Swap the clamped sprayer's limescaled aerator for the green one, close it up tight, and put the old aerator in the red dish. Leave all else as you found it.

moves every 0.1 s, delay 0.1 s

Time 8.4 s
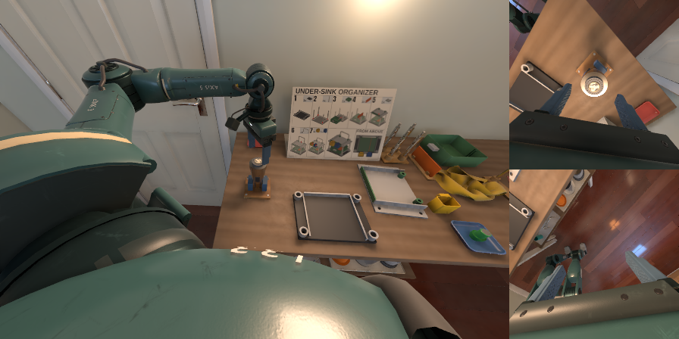C547 R614563230501600500578500438110e607512155 L503590351500600500455500589080e428535341 E538547

L500527500
L500522500
L500516500
L500509500
hold
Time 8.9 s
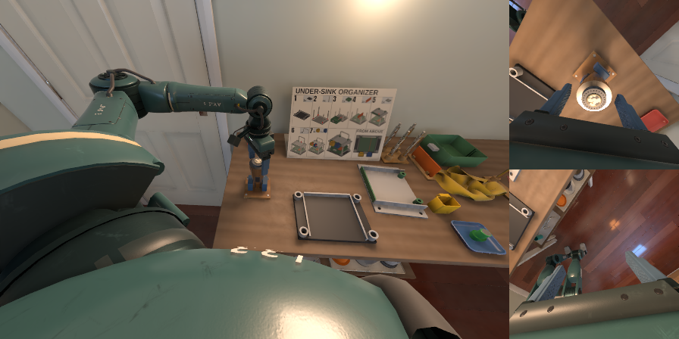C547 R614563230500600500578500438110e607512155 L502602351500600500455500589080e429539341 E538547

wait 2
L500500500500500500460
L500500500500500500460
L500500500500500500460
L500500500500500500460
L500500500500500500460
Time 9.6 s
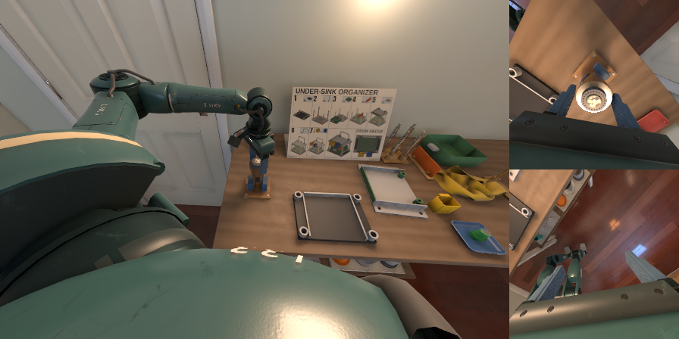C547 R614563230500600500578500438110e607512155 L503602351500600500455500589060e429540341 E538547

L500500500500500500490
L500500500500488500490
L500500500500466501490
L500500500500450501500
L500499500500445501500
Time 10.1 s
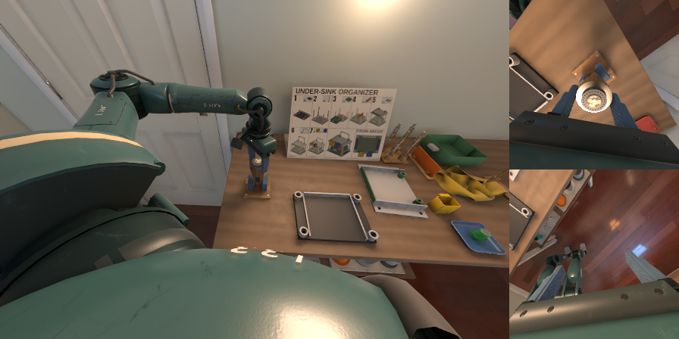C547 R614563230501600500578500438110e607512155 L503602351500600500436500577058e429540341 E538547

L500499500500444501500e499498500
L500499500500444501500
L500499500500445501500
L500499500500445501500
L500499500499444501500
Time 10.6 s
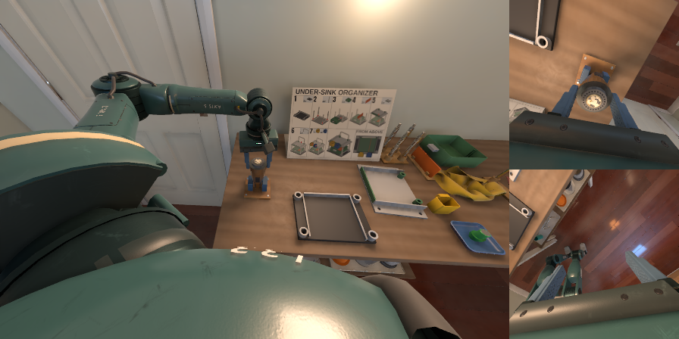C547 R614564230501600500578500438110e607513155 L503603351500600500401500484058e428541341 E538547

L500500500499444501500e502497501
L500500500499445501500
L500499500499445501500
L500499499499444501500
L500500499499444501500
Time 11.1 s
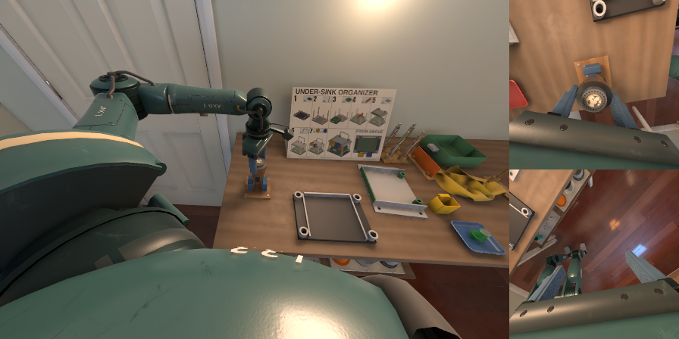C547 R614563230500600500578500438110e607512155 L503602351501600500463501407058e428540341 E538547

L500500499499444501500
L500500499498445500500
L500500499498445500500e500498500
L500500499499444500500
L500500499499444500500
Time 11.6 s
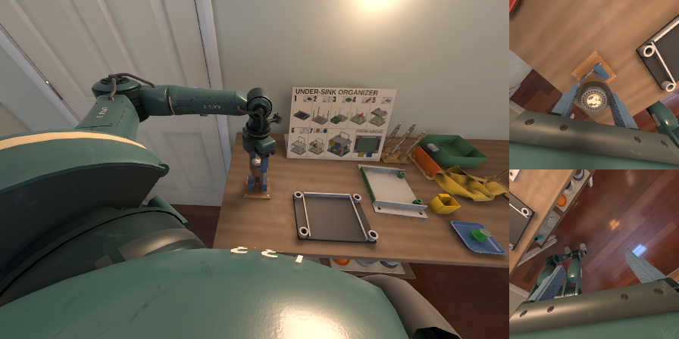C547 R614563230501600500578500438110e607512155 L502602351500600501561500421058e428541341 E538547

L500500499499444500500
L500500499499445500500
L500500500499445500500
L500500500499444500500e499498500
L500500500499444500500
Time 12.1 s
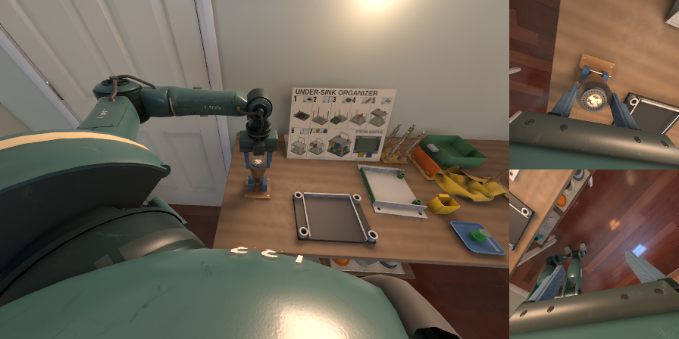C547 R614564230500600500578500438110e607513155 L502603351500600500599500513058e428542341 E538547

L500500500500457500500
L500500500500479500500
hold
hold
L500500500500500500511
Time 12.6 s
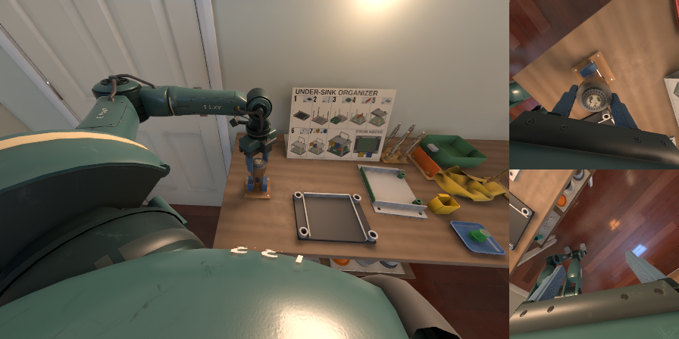C547 R614564230500600500578500438110e607513155 L502602351500600500574499567058e428542341 E538547

hold
hold
hold
L500500500500504500500
L500500500500523500500
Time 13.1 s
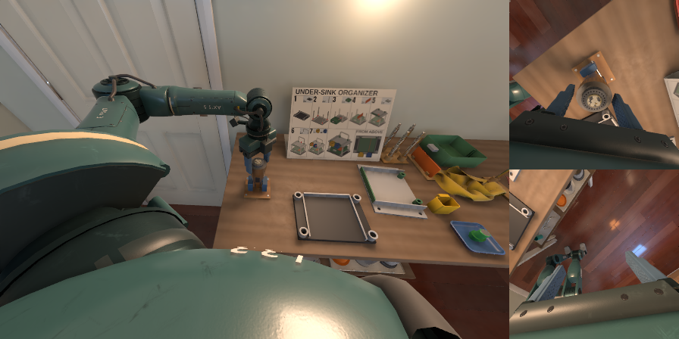C547 R614564230501600500578500438110e607513155 L502602351500600500574499567069e428542341 E538547

L500500500500544500500
L500499500500553500500
L500499500500555499500e499496500
L500500500500556499500
L500500500501556499500
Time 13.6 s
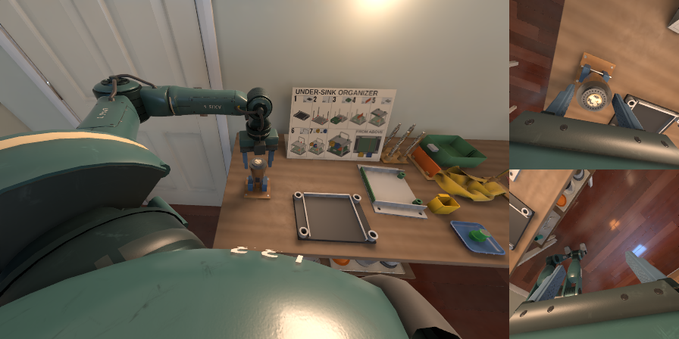C547 R614564230500600500578500438110e607513155 L502602351500600500600500499069e428542341 E538547

L500500500501555500500
L500500500501555500500
L500500500500556500500
L500501500500556499500e499496500
L500501500500555499500
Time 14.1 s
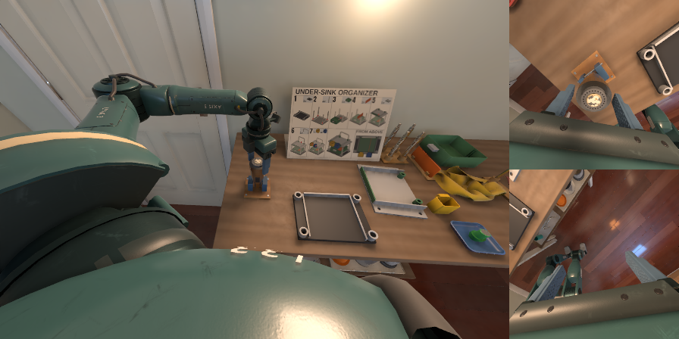C547 R614564230500600500578500438110e607513155 L502602351500600500549500413069e429542341 E538547

L500499500500555500500
L500500500500556500500
L500500500500556499500
L500500500500555499500
L500500500501555500500
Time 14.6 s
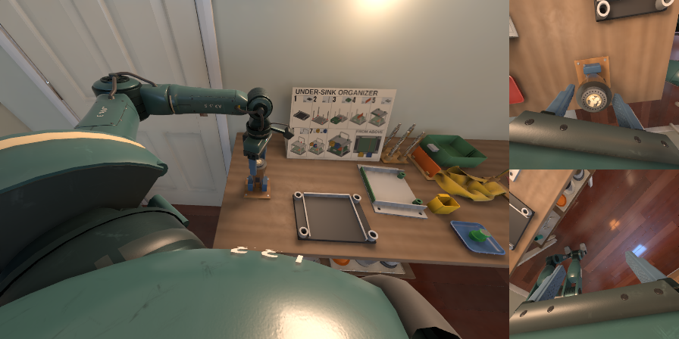C547 R614564230500600500578500438110e607513155 L503602351500600499450500413069e429541341 E538547

L500500500501555500500e502496501
L500500500500556499500
L500500500500556499500
L500500500500555500500
L500500500500555500500
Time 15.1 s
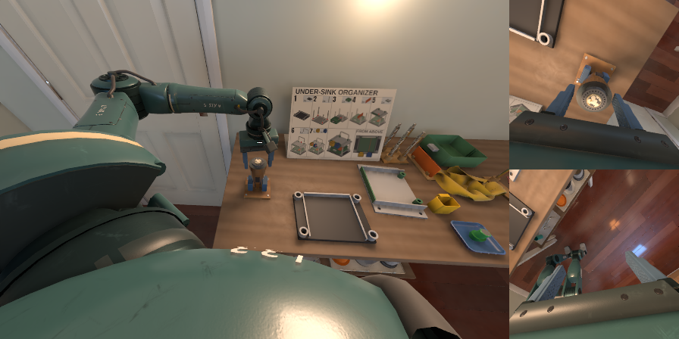C547 R614563230500600500578500438110e607512155 L503602351500600500400500499069e429540341 E538547

L500500500500556500500
L500500500501556500500e499498500
L500500500501552499500
L500500500500532500500
L500500500500511500500
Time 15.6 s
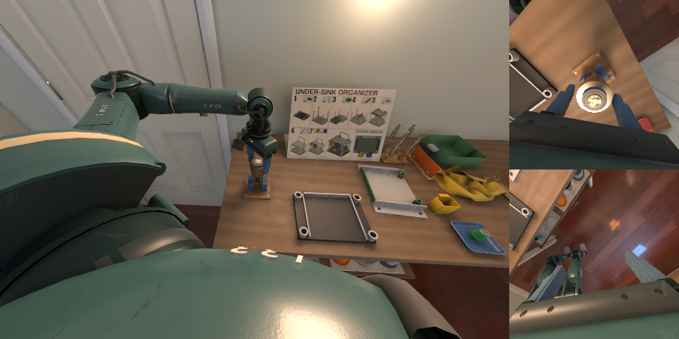C547 R614563230501600500578500438110e607512155 L503602351500600501446499584069e429540341 E538547

L501500500500502500500
hold
L500500500
L500500500500499500460
L500500500500500500460
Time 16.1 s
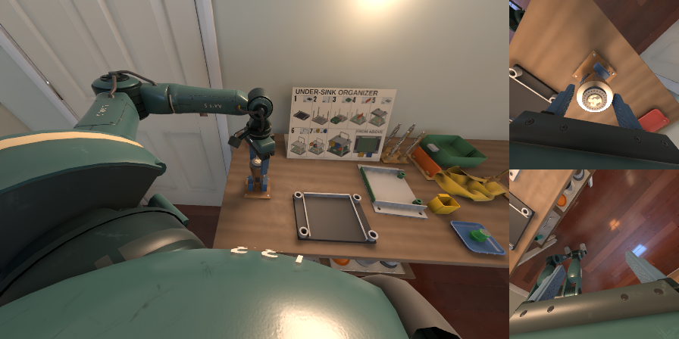C547 R614564230500600500578500438110e607513155 L503602351500600500455500590069e429540341 E538547

L500500500500500500460
L500500500500500500460
L500500499500500500490
L500500499500500500490
L500500499500496500490
L500500499500477500500
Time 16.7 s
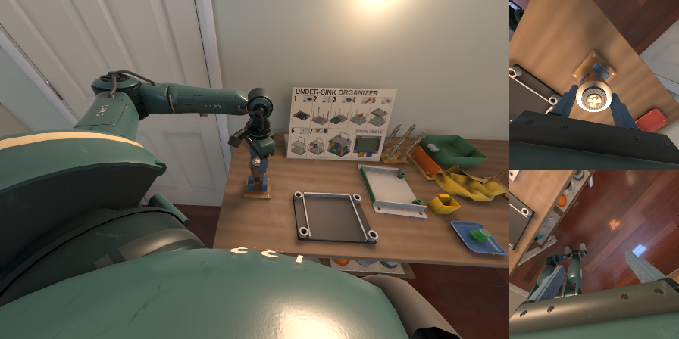C547 R614564230500600500578500438110e607513155 L503602351500600501455499589058e429540341 E538547

L500500499499456500500
L500500499499446500500e499497500
L500500499499444500500
L500500499499445500500
L500500499499445500500
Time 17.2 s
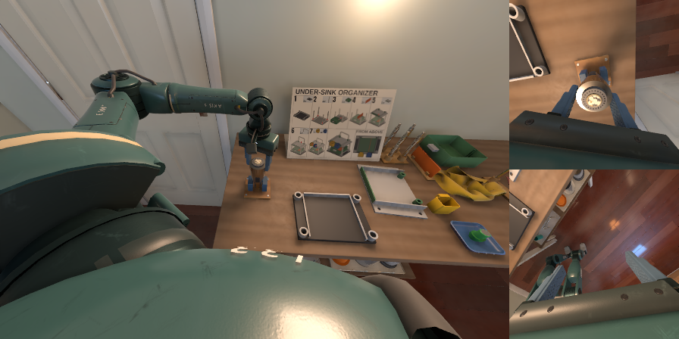C547 R614564230501600500578500438110e607513155 L503602351500600501406500535058e429540341 E538547

L500500499499444500500
L500500499499444500500
L500500499499444501500
L500500499499444501500e502498501
L501499499499445501500
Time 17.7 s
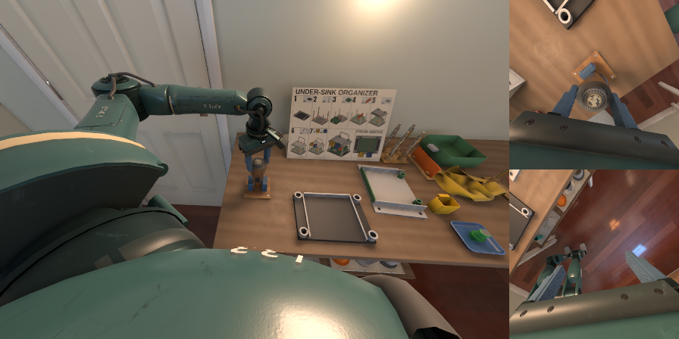C547 R614564230501600500578500438110e608513155 L503602351500600500422500437058e429541341 E538547

L501499499499445501500
L501500499499444500500
L501500499499444500500
L501500499499445500500
L501499500499445500500e500499500
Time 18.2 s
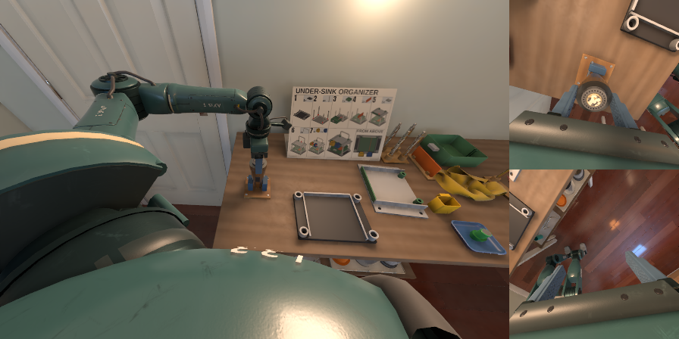C547 R614563230501600500578500438110e607512155 L503601351500600501515501401058e428541341 E538547

L501499500499444500500
L501499500499444500500
L501499500499444500500
L501499500499444500500e499499500
L501499500500445500500
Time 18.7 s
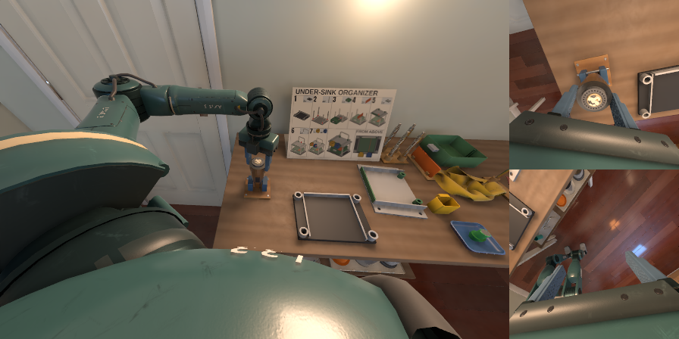C547 R614564230500600500578500438110e608513155 L502602351500600500593500462058e429542341 E538547

L500499500500445500500
L500499500500444500500
L500499500500448500500
L500499500500467500500
hold
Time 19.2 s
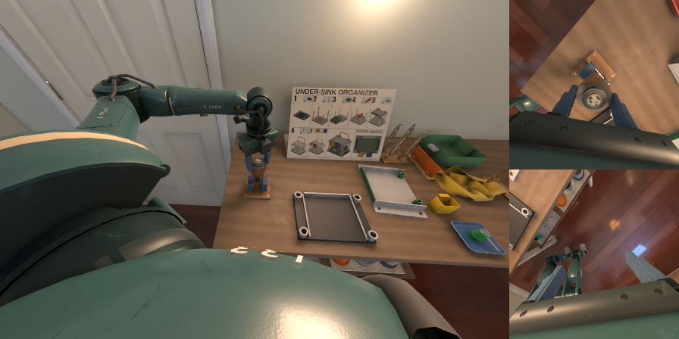C547 R614563230500600500578500438110e607512155 L503602351500600500581500559058e428542341 E538547

hold
hold
L500499500500500500511
hold
L500500500
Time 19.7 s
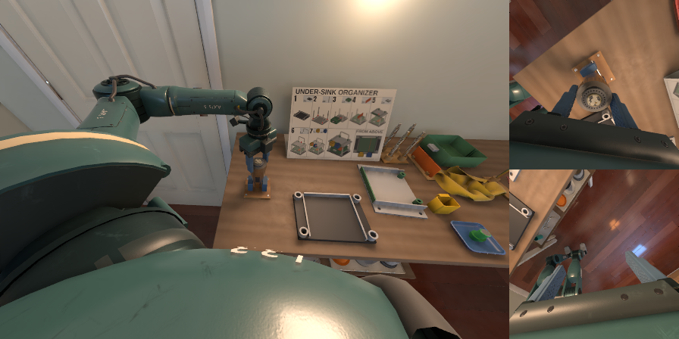C547 R614563230501600500578500438110e607512155 L503602351500600501574499567062e428542341 E538547

hold
L500501500500513500500e502496501
L500500499500534500500
L500499500500550500500
L500500500500555500500
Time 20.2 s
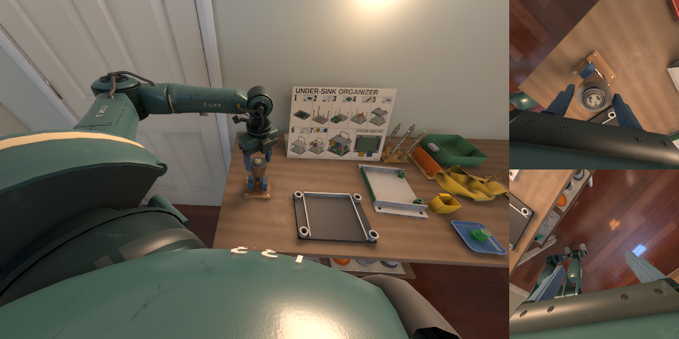C547 R614563230500600500578500438110e607512155 L503601351500600500588500548069e429540341 E538547

L500501500500555499500
L500500500500555499500
L500500500500556500500e499498500
L500500500501556500500
L500500500501555499500
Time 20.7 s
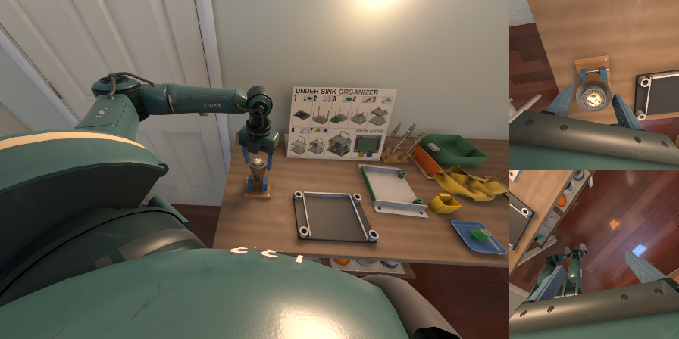C547 R614563230501600500578500438110e607512155 L503601351500600500586500449069e429541341 E538547

L500500500500555499500
L500500500500556500500e502497501
L500500500500556500500
L500500500500555499500
L500500500500555499500
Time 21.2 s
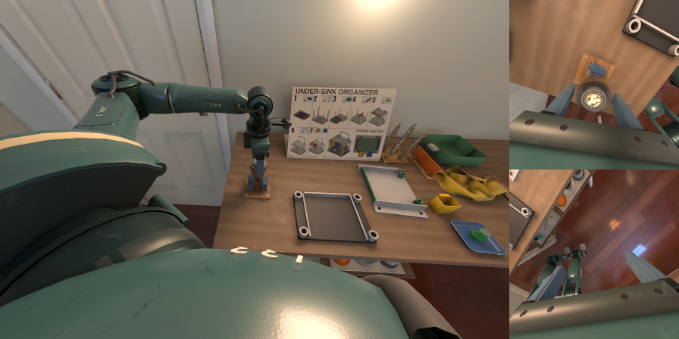C547 R614563230500600500578500438110e607512155 L503601351500600500500500400069e429540341 E538547

L500500500501556500500
L500500500501556500500e500498500
L500500500500555500500
L500500500500555500500
L500501500500556499500
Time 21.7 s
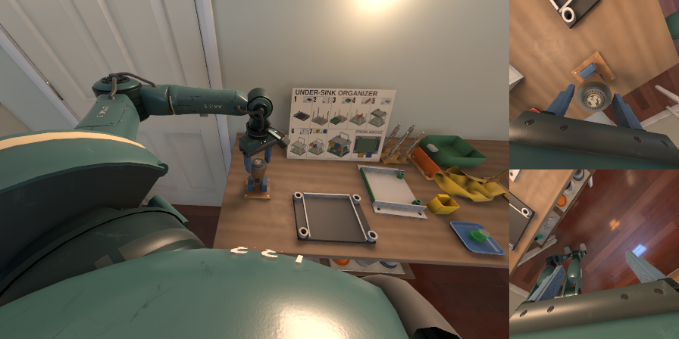C547 R614564230501600500578500438110e608513155 L503603351500600500414500449069e429541341 E538547

L500500500500556499500e499497500
L500500500500555500500
L500499500500555500500
L500500500500556500500
L499500500501556499500
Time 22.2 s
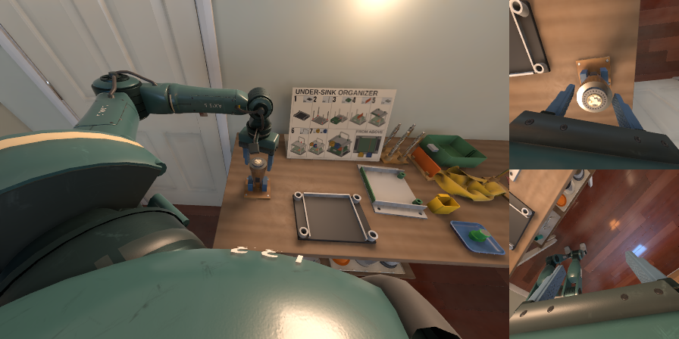C547 R614564230500600500578500438110e607513155 L503602351500600500412500548069e429540341 E538547

L500500500500543499500
L500500500500521500500
hold
hold
L500500500500499500460
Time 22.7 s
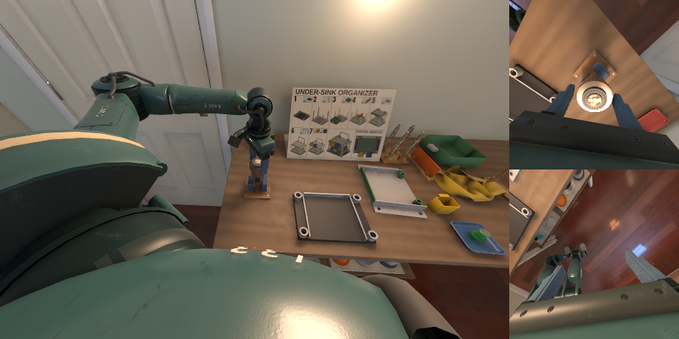C547 R614564230501600500578500438110e607513155 L503602351500600500455500590069e429541341 E538547

L500500500500500500460
L500500500500500500460
L500500500500500500460
L500500500500496500490
L500500500500477500490e500498500
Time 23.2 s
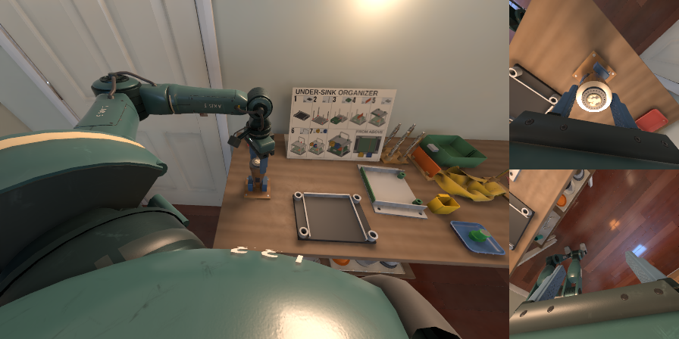C547 R614564230501600500578500438110e607513155 L503602351500600500455500589058e429541341 E538547

L500500500500456500490
L500500500499446500500
L500500500499445501500
L500500500499445501500e502499501
L500500500500444500500
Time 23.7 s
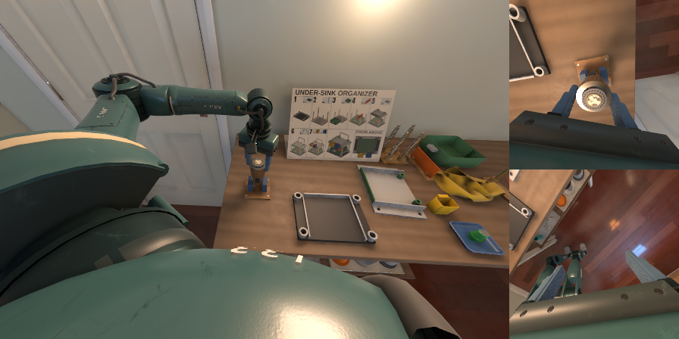C547 R614564230501600500578500438110e608513155 L502603351500600500406500535058e429541341 E538547

L500500500500444501500
L500500500500444501500
L500500500500444501500e502498501
L500500500499445501500
L500500500499445501500
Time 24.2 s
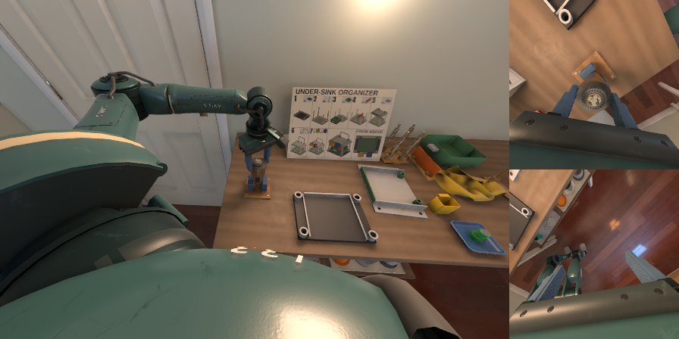C547 R614563230501600500578500438110e607512155 L503601351500600500422500437058e429540341 E538547

L500500500499444501500
L500500500499444501500
L500500500499445501500
L500500500499445500500e500498500
L500500500499444500500
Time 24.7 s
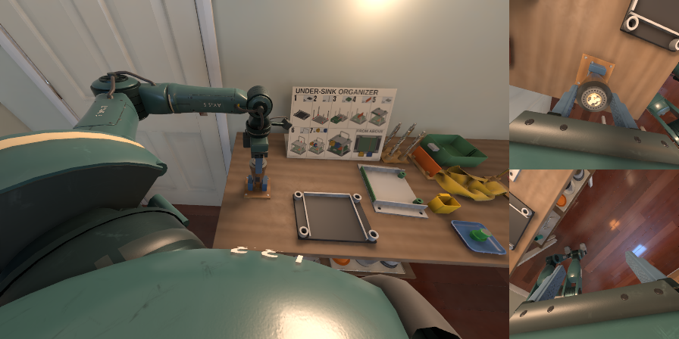C547 R614563230501600500578500438110e607512155 L502601351500600501514501401058e429541341 E538547

L500500500499444500500
L500500500499444500500
L500500500499444500500
L500500500499445500500
L500500500499445500500e500498500
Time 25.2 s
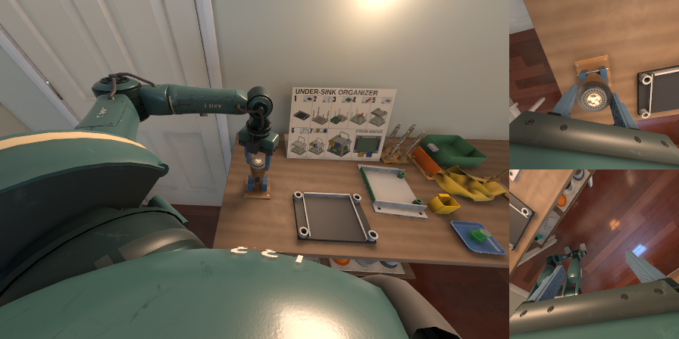C547 R614563230500600500578500438110e607512155 L502602351500600500593500463058e429541341 E538547

L500500500500444500500
L500500500500444500500
L500500500500448500500
L500500500500468500500
L500500500500488500500
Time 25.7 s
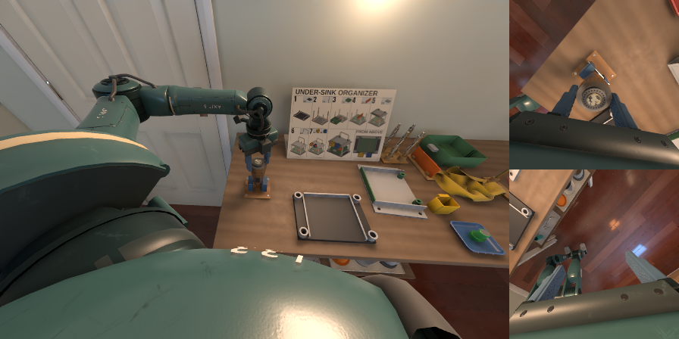C547 R614564230500600500578500438110e607513155 L502602351500600500581500559058e428542341 E538547

hold
hold
L500500500500500500511
hold
hold
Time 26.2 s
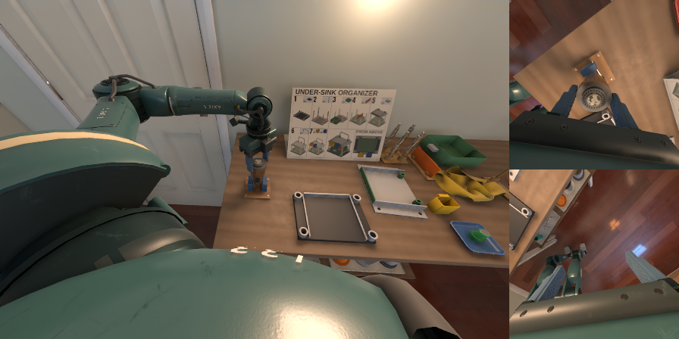C547 R614564230500600500578500438110e607513155 L502602351500600500574500567064e428542341 E538547

hold
L500500500500504500500
L500500500500523500500
L500500500500544500500
L500500500500554500500e502497501
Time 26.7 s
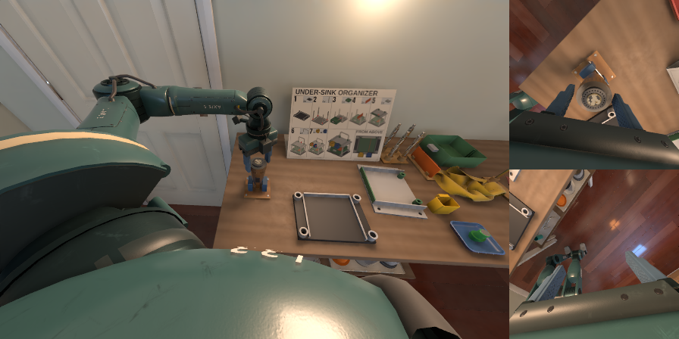C547 R614564230500600500578500438110e608513155 L502602351500600500588500548069e428542341 E538547

L500500500500555499500
L501500500500555499500
L500500500500556499500
L500500500501556500500
L500500500501555500500e499498500
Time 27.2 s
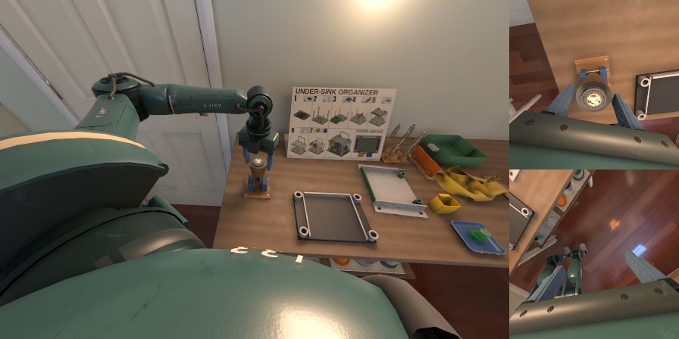C547 R614563230501600500578500438110e607512155 L503601351500600500586500449069e428541341 E538547

L500500500500555499500
L500500500500555499500
L500500500500556500500e499498500
L500500500500556500500
L500501500500555499500
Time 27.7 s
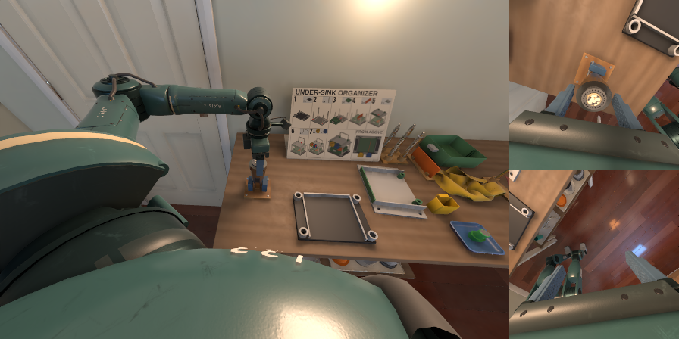C547 R614564230501600500578500438110e608513155 L503602351500600500500500400069e429542341 E538547

L500501500500555499500
L500500500501556500500
L500500500501556500500e501496501
L500500500500555499500
L500499500500555499500
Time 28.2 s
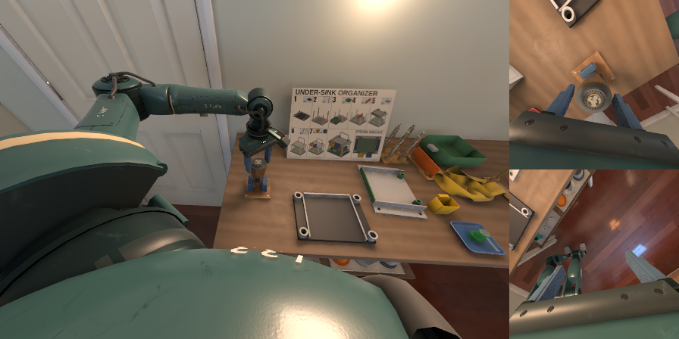C547 R614564230500600500578500438110e608512155 L503602351500600500414500449069e429540341 E538547

L500499500500555500500
L500500500500555500500
L500500500500556500500
L500500500500552500500e499498500
L500500500500532500500
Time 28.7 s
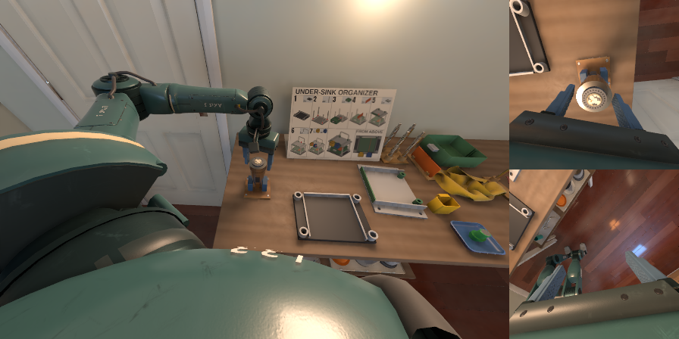C547 R614564230501600500578500438110e607513155 L502602351500600500412500547069e429541341 E538547

L500500500500512500500
L500501500
hold
L500500500500499500460
L500500500500499500460
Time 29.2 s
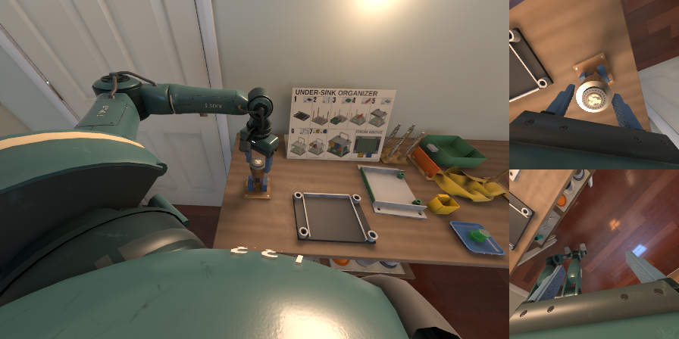C547 R614564230500600500578500438110e608513155 L503602351499600500423500563069e429541341 E538547

L500500500500500500460
L500500500500500500460
L500500500500496500490
L500500500500478500490
L500500500500459500490
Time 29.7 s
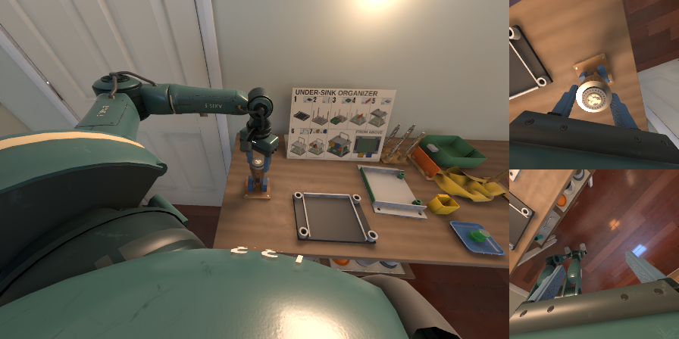C547 R614564230500600500578500438110e608513155 L503602351499600500419500558058e429541341 E538547

L500500500500449500500
L500500500500448500500e499498500
L500500500500447500500
L500500500500447501500
L500500500500447501500
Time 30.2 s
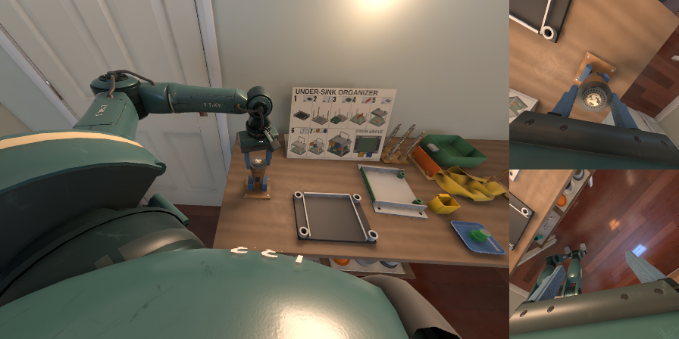C547 R614563230500600500578500438110e607512155 L502602351500600500405500468058e429540341 E538547

L500500500499447501500
L500500500499447501500
L500500500499448501500e502497501
L500500500499448501500
L500500500499447501500
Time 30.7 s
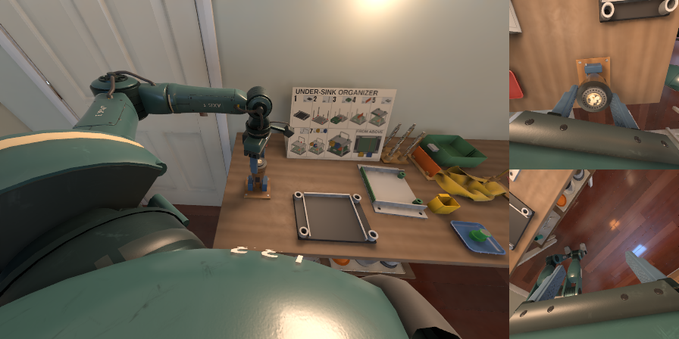C547 R614563230501600500578500438110e607512155 L503601351500600501474501404058e428540341 E538547

L500500500499447501500
L500499500499447500500
L500499500499447500500
L500498500499447500500
L500498500499447500500e499497500
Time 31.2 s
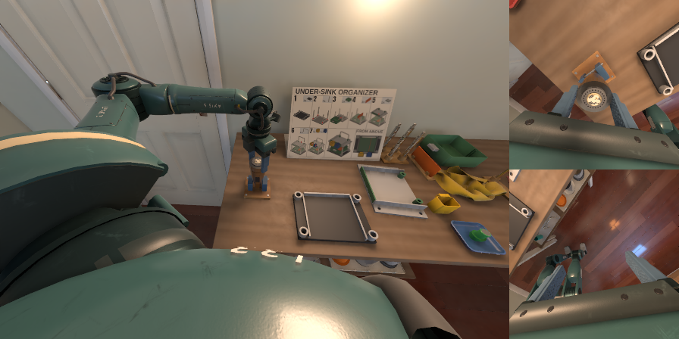C547 R614563230500600500578500438110e607512155 L502601351499600501566501425058e428541341 E538547

L500498500499447500500
L500498500499447499500
L500497500499448499500
L500497500499453500500
L500498500500458500500
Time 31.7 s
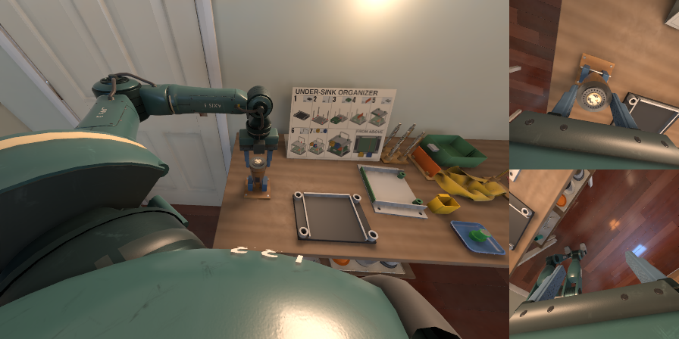C547 R614564230500600500578500438110e607513155 L503601351500600500599500512058e429541341 E538547

L500500500500465500500
L500499500500471500500
L500498500500478500500e500497500
L500498499500483501500
L500499499500491500500
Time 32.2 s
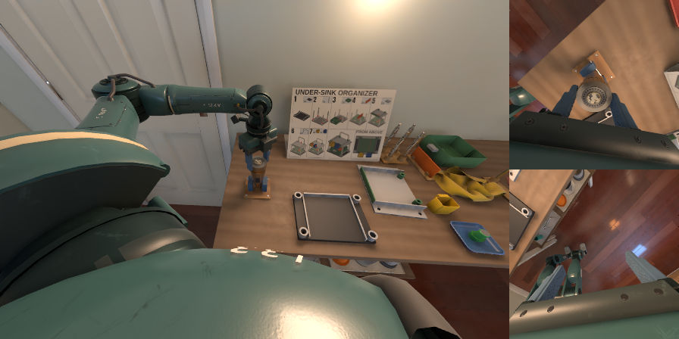C547 R614564230501600500578500438110e608513155 L503601351500600500578499563058e428542341 E538547

L500500500500497500500
hold
L500500500
L500499500
L500491500
L500482500
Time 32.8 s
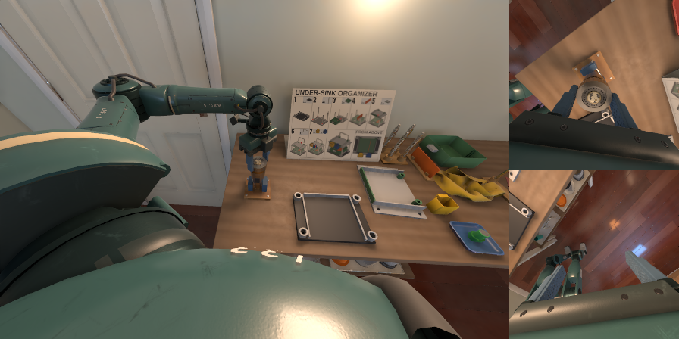C547 R614564230500600500578500438110e608513155 L503601351500600500574500567058e428542341 E538547

L501476496
L504476489499501500500
L510484474499503500500
L515494460500504500500
L517507452500504501500e519499508
